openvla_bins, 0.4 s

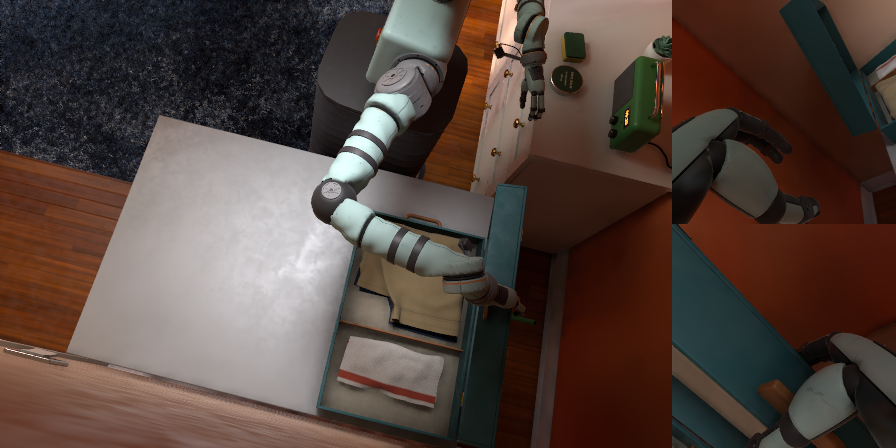R 327 164 1126, 2 35 94, 97 24 -11, 81, tips 13 -11 103, 18 91 104, 3 89 105. L 506 -299 1430, 2 73 69, -18 -67 72, 45, tips 13 -10 104, 18 -68 105, 3 -68 105. Base. Camera 1495, 7 -31 -95

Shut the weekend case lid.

108 125 133 125 135 129 255 128 128 128 127 128 128 128 128 128 128 128 128 128 128 128 143 128 128 128 128 128 128 128 128 128 128 128 128
